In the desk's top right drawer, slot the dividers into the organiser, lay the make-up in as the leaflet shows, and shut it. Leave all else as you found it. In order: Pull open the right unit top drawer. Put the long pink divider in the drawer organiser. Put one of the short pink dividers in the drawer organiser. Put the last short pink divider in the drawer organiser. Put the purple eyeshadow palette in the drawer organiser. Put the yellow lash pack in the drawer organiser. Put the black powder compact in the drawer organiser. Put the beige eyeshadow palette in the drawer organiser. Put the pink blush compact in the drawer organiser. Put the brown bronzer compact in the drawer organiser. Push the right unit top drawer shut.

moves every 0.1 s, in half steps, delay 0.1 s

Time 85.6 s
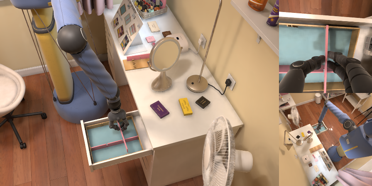C552 R483877473510599495595492529000t500490676i515511678m485512678e440687463

hold
R497498507502500500500
R499502504504500501500
R500504500507500503500
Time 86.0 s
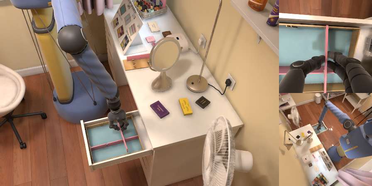C552 R483878474510599496595492529000t500490676i515511678m485512678e440687463

R500502500507498503500
R500500500504498501500
R498500500502502500500
R496502499502504500500
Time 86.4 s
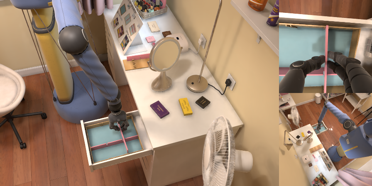C552 R483879474508600500595492529000t500490676i515511678m485512678e441688464

R498508498502502500500
R500512500502498502500
R500518500
R500520500
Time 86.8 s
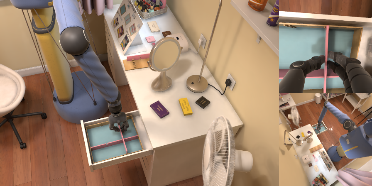C552 R483882473507600501596493528000t500490676i515511678m485512678e442690464

R498518500i500480490
R500514500500500498500
R500508500
hold
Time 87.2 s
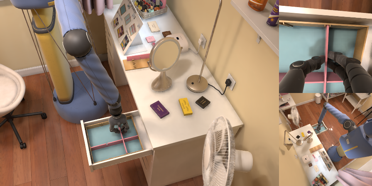C552 R483886473508600502596492528000t500490676i515511678m485512678e443694466

hold
R498498502500500500500t500513495i500484493m500488495
Rt500504498i500495498m500496498
Rt500499500i500501500m500501500
Rt500498500i500502500m500502500
Rt500497500i500503500m500503500
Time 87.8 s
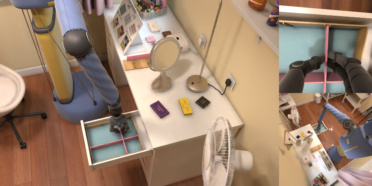C552 R483886473508600502596492528002t500488676i515512678m485513678e444694466

Rt500496500i500504500m500504500
Rt500492500i500506500m500505500
Rt500494500m500503500
Ri500503500
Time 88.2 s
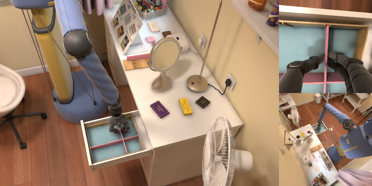C552 R483887473508600502596492528013t500482676i515517678m485518678e444694466

hold
R498498500t500499501
hold
hold
hold
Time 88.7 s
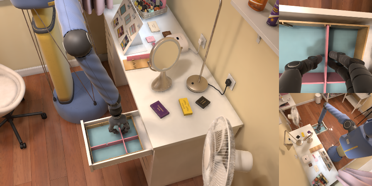C552 R483887473508600502596492528017t500479677i515519678m485518678e444695466

R498470502t500501500i500499500
R498442502500498500500t500504498i500497499m500498499
R499430504498482498500t500501500i500499500m500501500
R502430512493464497500m500499500
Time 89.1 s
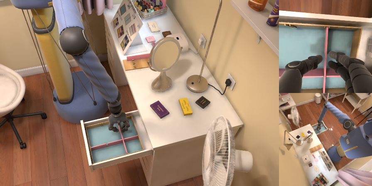C552 R483879473508600501595492530014t500481676i515518678m485518677e441690464

R503430522489454496500
R509436533485450494500
R511442543481448495500
R514446548479448493500
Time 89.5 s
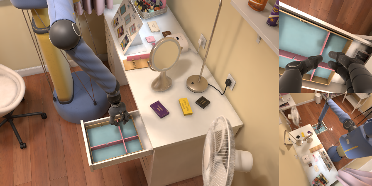C552 R485865478512599495578493562014t500480677i515518678m485517678e434679460

R517450554478450491500
R515454558477450494500
R518458564475450494500
R521460566475450496500
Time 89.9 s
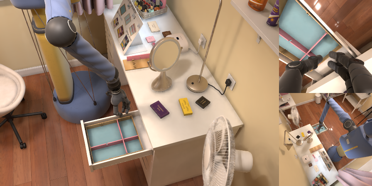C552 R489854490521596485548503588014t500480677i515518678m485517678e431675459

R521464568475450498500
R521468568476450500500e528512508
R523472567476450502500e530514507
R528470571474444504500e530518509
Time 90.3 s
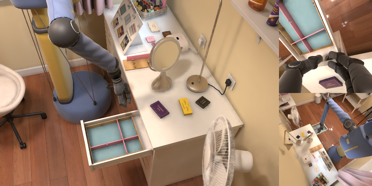C552 R493847503529593477515519597014t500480677i515518678m485517678e434677460

R523476569477446506500e530518509
R521482568481448507500
R523482567481448507500
R525484567481448507500
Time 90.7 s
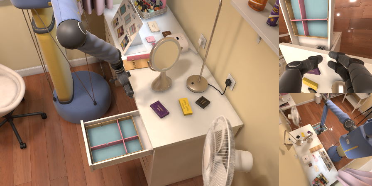C552 R499842518535590475473535590014t500480677i515518678m485517678e440680462

R525486567481448509500
R523486567481448509500
R523488565481450509500
R523490565483450509500e542516520
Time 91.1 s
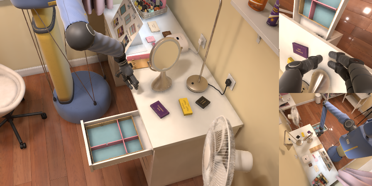C552 R505840532539589477439544566014t500480677i515518678m485517678e448685465

R525490565483448509500e542514520
R525488567483446509500e540514520
R523490565483448509500e542514524
R524490563483448509500
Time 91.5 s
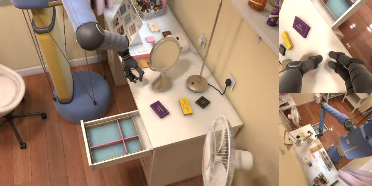C552 R510838546541589481416545531014t500480677i515518678m485517678e457689470

R524490563483448509500
R524490561483448509500
R524488561485448510500
R524488563486446512500e549498527
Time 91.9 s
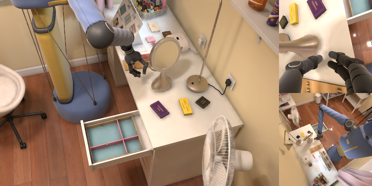C552 R516836560542590487409541489014t500480677i515518678m485517678e467691475

R524486561485448510500e551496530
R524486561486448512500e554496536
R523486565486448514500
R521484568488448516500
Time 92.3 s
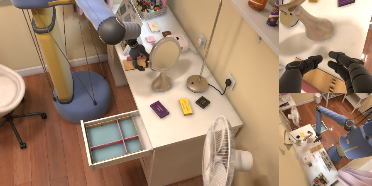C552 R522834573538592493419530450014t500480677i515518678m485517678e479691483

R520480574488448516500
R519478578489448518500
R517476582489450522500e580486570
R518476584489450522500e583480574
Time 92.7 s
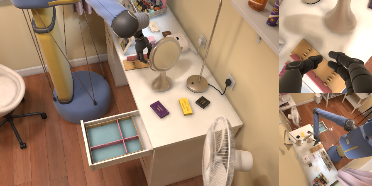C552 R526831589528596498442515420014t500480677i515518678m485517678e493690494

R516478585491450522500e575484577
R511482583494450523500e569484578
R508490576494450523500e563488577
R507498570495448521500
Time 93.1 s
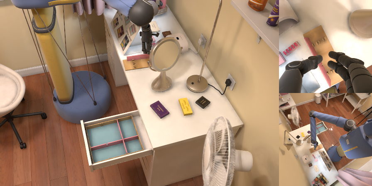C552 R529827607512599500476503403014t500480677i515518678m485517678e510687511

R505510558497448517500
R505520544498450512500
R502526526499460506500
R498524511500472502500
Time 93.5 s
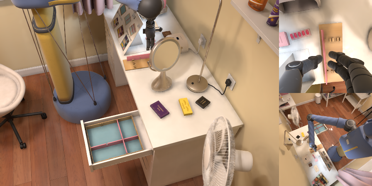C552 R530831618501600500514500401014t500480677i515518678m485517678e520687525

R497512505500486502500
hold
hold
hold
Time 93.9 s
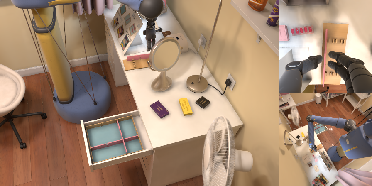C552 R530833619500600500523500403014t500480677i515518678m485517678e521689528

R498518502500500498500
R496540503
R494550503500498500500
R497548505
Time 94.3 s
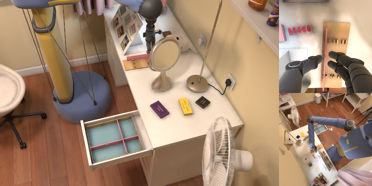C552 R529839619500600500523500403014t500480677i515518678m485517678e521692529

R497542505e500524512
R498532502
R498524500
R498520500
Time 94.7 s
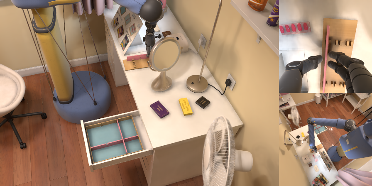C552 R529848619500600500524500403014t500480677i515518678m485517678e521697532

R498510500
R498500502
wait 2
Rt500505500i500496500m500497501
Rt500506500i500495500m500496501
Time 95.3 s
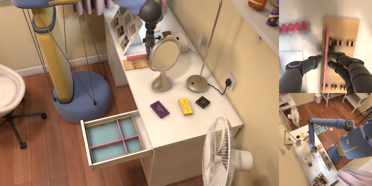C552 R529851619500600500524500403014t500480677i515518678m485517678e521699533

Rt500506500i500495500m500495500
Rt500506500i500495500m500494500
Rt500506500i500500499m500499500
Rt500504498i500497498m500496498
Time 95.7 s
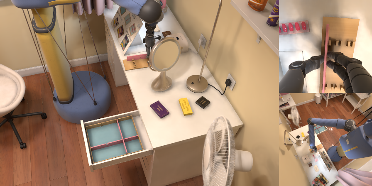C552 R529851619500600500524500403003t500487677i515513678m485513679e521699533

Rt500511494i500490496m500490495
Rt500517490i500483493m500483492
Rt500519489i500483493m500482492
Rt500519490
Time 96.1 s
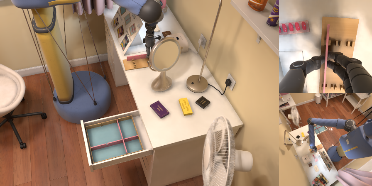C552 R529851619500600500524500403000t500490676i515512677m485512678e521699533

hold
hold
R498474502
R498448502
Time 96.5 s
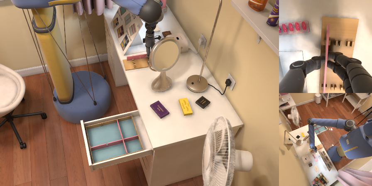C552 R529851619500600500524500403000t500490675i515512677m485512678e521699533

R498434502
R496434499500504500500
R494438491500522498500
R489444482499540496500e486474466
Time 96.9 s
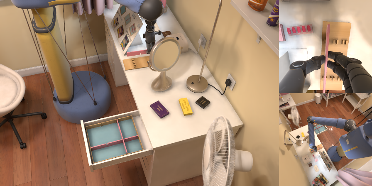C552 R529839619501600500523500403000t500490675i515512677m485512678e521692529

R480450467501550492500
R474454452500554488500
R467462436501554484500
R464468427503554481500
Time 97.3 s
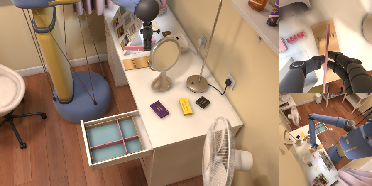C552 R526828612507600500488501401000t500490675i515512677m485512678e515687518

R459474422503552481500
R459478420505550481500e426490417
R459484420507550479500
R458486416507552479500
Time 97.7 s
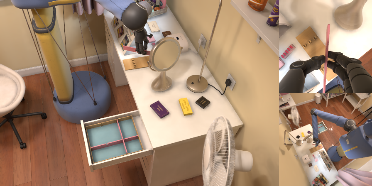C552 R519822595520598498451508413000t500490675i515512677m485512678e501685500

R458490416509552480500
R461494421511550482500
R462498425512550484500
R464502427514552484500e397486436
